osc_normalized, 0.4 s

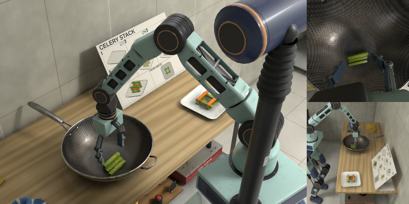R 463 269 68, -1 0 -100, 34 -94 -1, 100. Base. Camera -525 738 1204, 64 -43 -64, -56 -83 0

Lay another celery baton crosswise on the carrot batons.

[0.000, 0.004, -0.011, 0.000, 0.000, 0.000, -0.44, 0.000, 0.000, 0.000]
